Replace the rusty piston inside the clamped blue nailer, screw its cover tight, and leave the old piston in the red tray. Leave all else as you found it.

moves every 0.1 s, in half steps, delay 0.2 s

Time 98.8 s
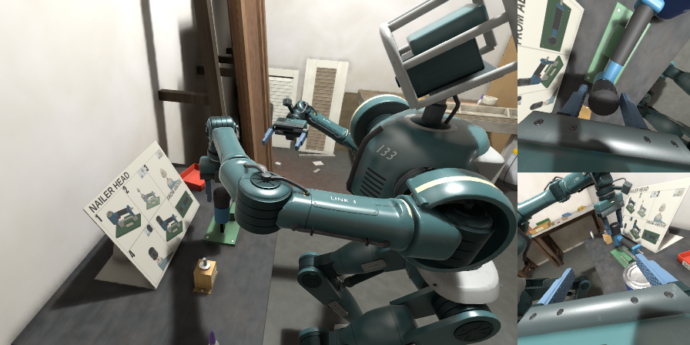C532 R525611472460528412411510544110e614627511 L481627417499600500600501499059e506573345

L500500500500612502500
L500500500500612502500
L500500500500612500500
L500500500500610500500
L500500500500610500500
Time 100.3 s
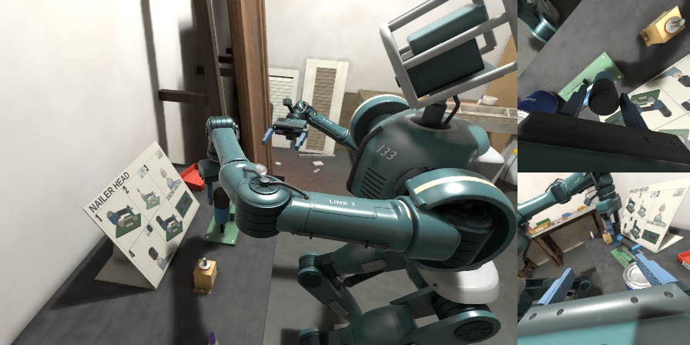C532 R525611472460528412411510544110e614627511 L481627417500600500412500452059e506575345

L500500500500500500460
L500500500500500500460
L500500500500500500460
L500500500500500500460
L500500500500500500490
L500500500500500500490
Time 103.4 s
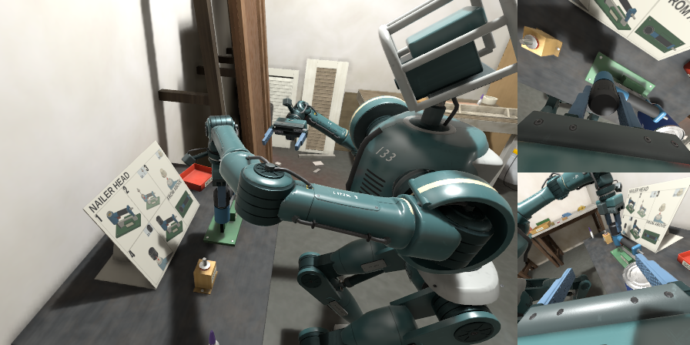C532 R525611472460528412411510544110e614628511 L481627417500600500476500597045e507570346

L500494500501388502500
L500494500501388502500
L500494500502388500500
L500494500500404500500
L500494500500448500500
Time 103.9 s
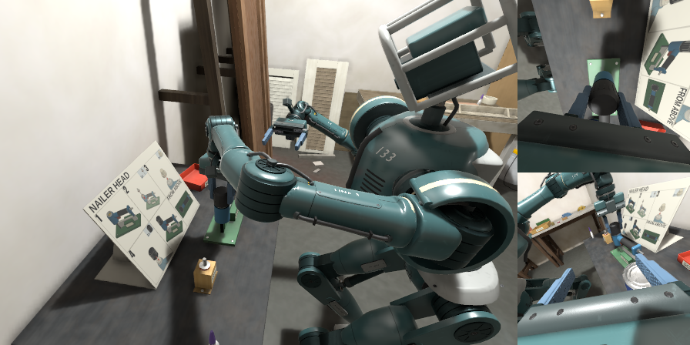C532 R525611472460528412411510544110e614628511 L481627417500600500404500528045e507568346

hold
hold
L500498500500500502514
L500500500500508502500
L500504500500546500500
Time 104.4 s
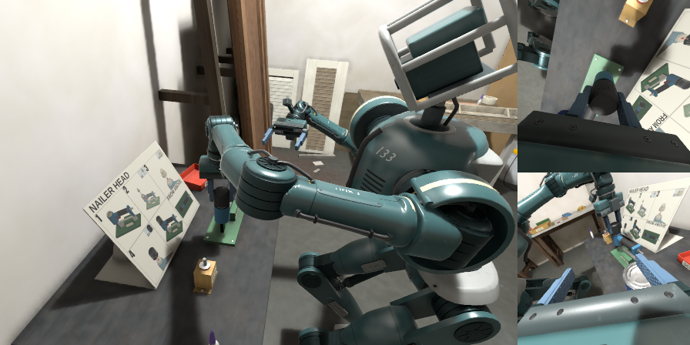C532 R525611472460528412411510544110e614628511 L481627417500600500400500495046e507567346

L500504500500588500500
L500502498500608500500
L502502499500610500500
L500502500500612500500
L500500500500612502500
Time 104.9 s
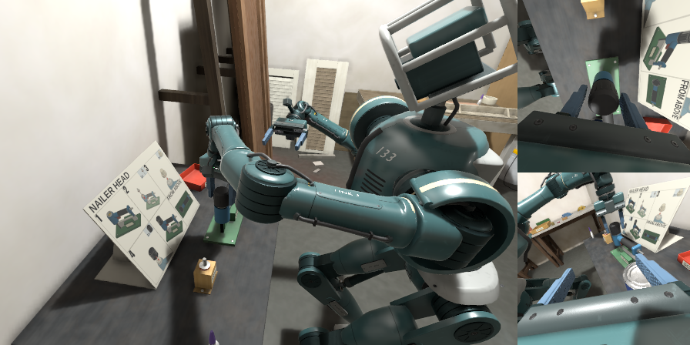C532 R525611472460528412411510544110e614628511 L481627417499600501417499556059e507568346

L500500500500612502500
L500500500498612500500
L500500500498612500500
L500500502500612500500
L500500500502610500500
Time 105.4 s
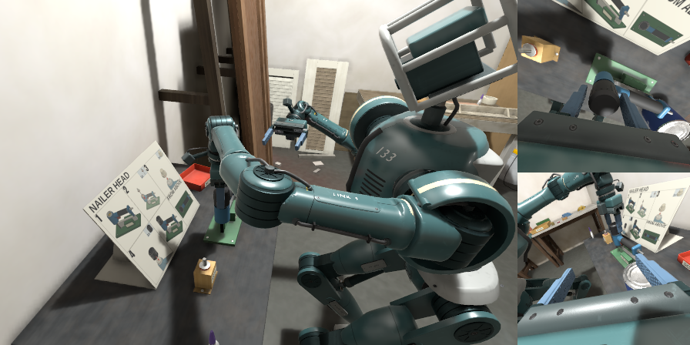C532 R525611472460528412411510544110e614628511 L481627417500600500506500600059e507570346

L500500500500610500500
L500500500500612502500
L500500500500612502500
L500500500500610500500
L500500500500612500500
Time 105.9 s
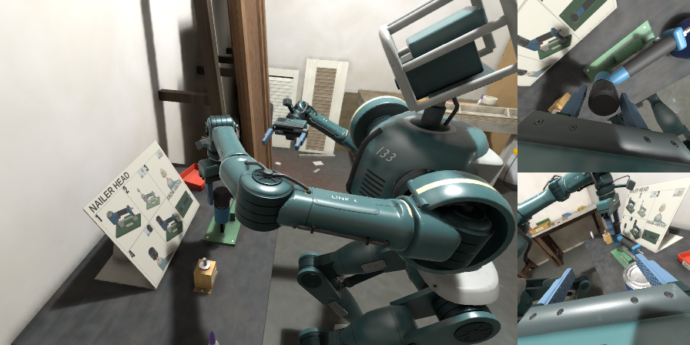C532 R525611472460528412411510544110e614628511 L481627417499600500589501545059e507572346

L500500500500612500500
L500500500500612500500
L500500500500610500500
L500500500500610502500
L500500500500610502500
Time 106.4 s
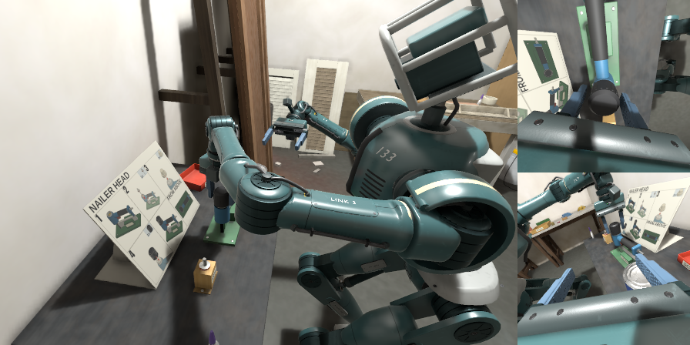C532 R525611472460528412411510544110e614628511 L481627417500600500584500446059e506574346

L500500500500612500500
L500500500500612500500
L500500500500612500500
L500500500500612500500
L500500500500610502500
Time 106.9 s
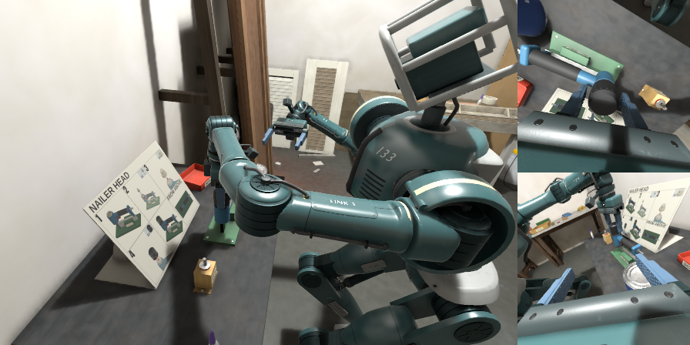C532 R525611472460528412411510544110e614628511 L481627417499600501495501400059e506575345

L500500500500610502500
L500500500498604500500
L500500500498566500500
hold
hold
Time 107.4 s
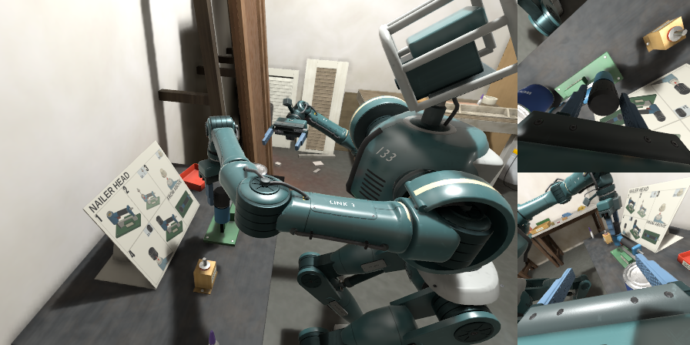C532 R525611472460528412411510544110e614628511 L481627417500600500415500448059e506575346

hold
L500498500500500500460
L500498500500500500460
L500500500500500500460
L500500500500500500460
L500500500500500500490
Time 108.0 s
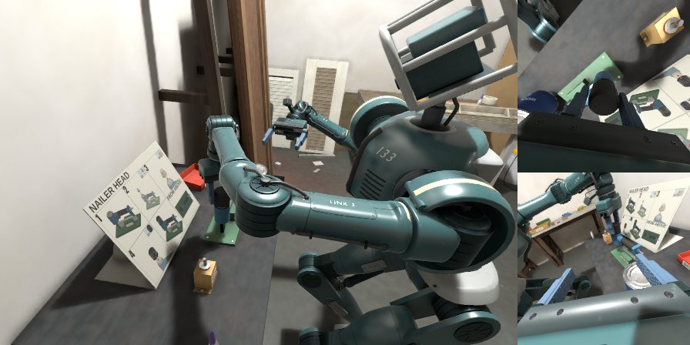C532 R525611472460528412411510544110e614628511 L481627417500600500413500451047e506575346

L500500500500500500490
L500500500500476500490
L500496500500430500500
L500494500500398500500
L500494500502390500500
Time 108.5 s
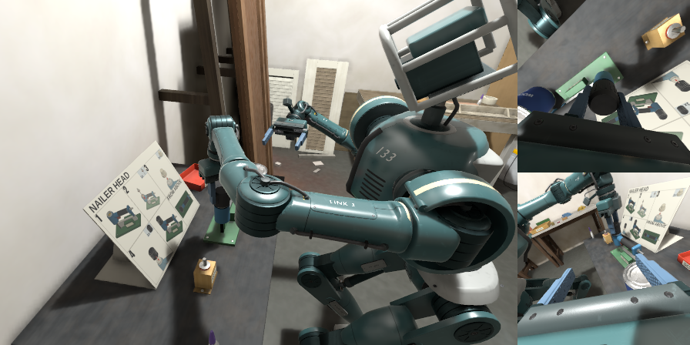C532 R525611472460528412411510544110e614628511 L481627417500600500420500440045e506575346

L500494500502388500500
L500494500500388500500
L500494500500388500500e502486500
L500494500502390500500
L500494500502388500500
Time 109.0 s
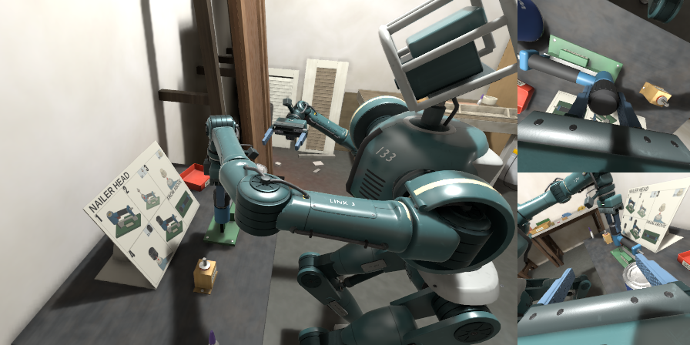C532 R525611472460528412411510544110e614628511 L481627417500600500510500401045e506575346

L500498500500386498500
L500504500500388498500
L500502500500388500500
L500500500500390500500
L500500500500390500500
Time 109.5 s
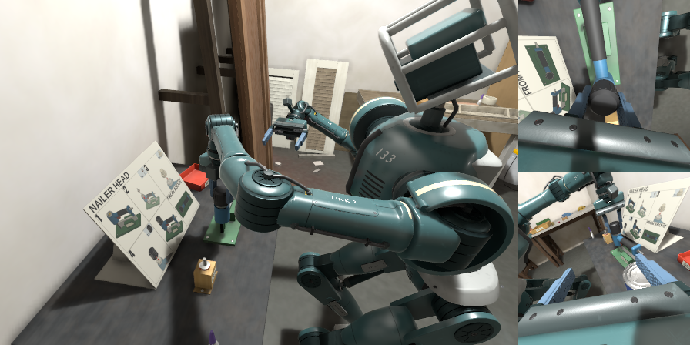C532 R525611472460528412411510544110e613628511 L481626417499600500591501459045e507572346

L500500500500388500500
L500498500500388500500
L500498500500388498500
L500500500500388498500
L500500500500390500500
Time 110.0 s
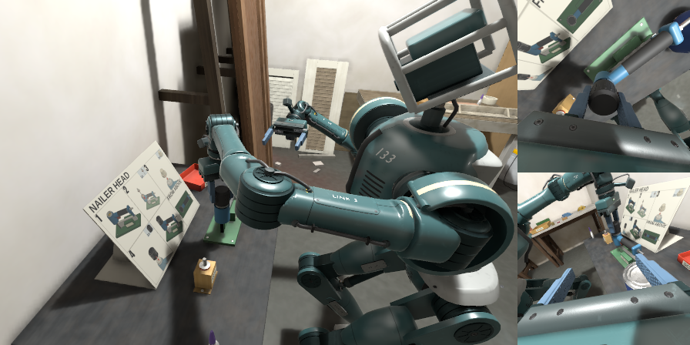C532 R525611472460528412411510544110e613628511 L481626417499600500582501557045e507571346

L500500500500388500500
L502500500500388500500
L500500500500388500500
L500500500500388500500
L500500500500390500500
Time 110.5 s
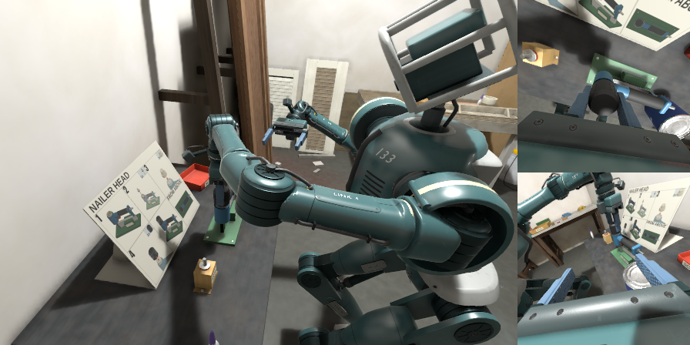C532 R525611472460528412411510544110e613628511 L481626417499600500492500600045e507570346

L500498500500390500500
L500498500500388498500
L500500500500388498500
L500500500500388500500
L500500500500414500500
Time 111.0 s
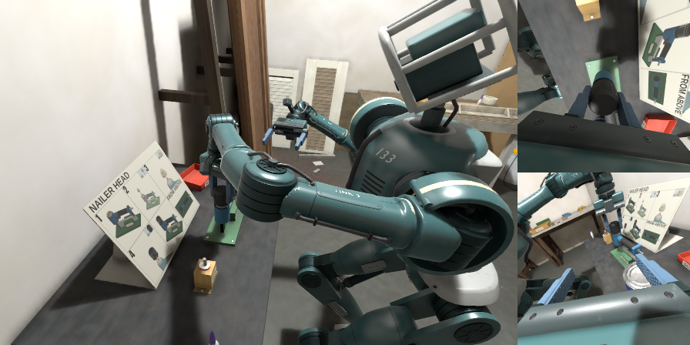C532 R525611472460528412411510544110e613628511 L481626417500600500410500543045e507568346

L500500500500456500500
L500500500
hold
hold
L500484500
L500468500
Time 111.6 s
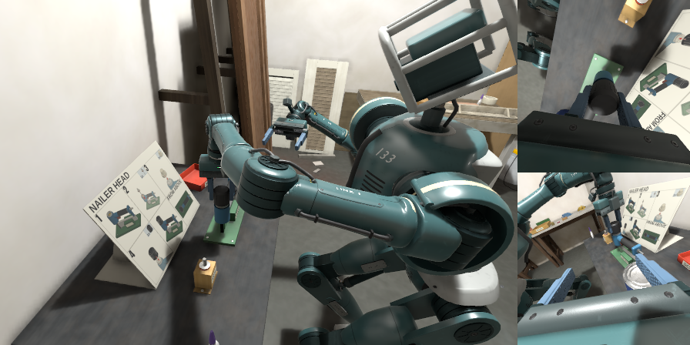C532 R525611472460528412411510544110e613628511 L481626417499600500400499495045e508566346

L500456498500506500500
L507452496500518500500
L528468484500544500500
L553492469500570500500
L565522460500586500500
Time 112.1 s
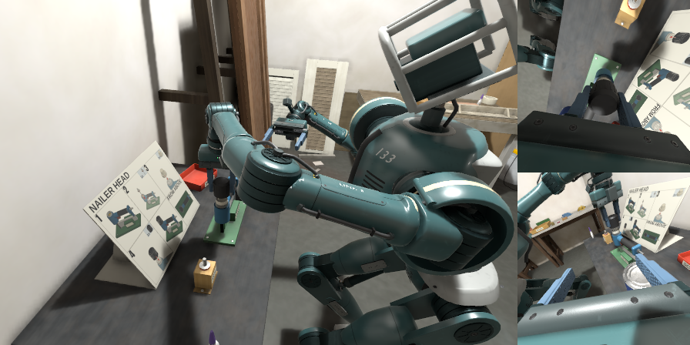C532 R525611472460528412411510544110e613628511 L482617416499600500400499501046e508562346

L570546457500596498500
L560564463500598498500
L553576469500598500500
L540590477500596500500
L528594484500590500500
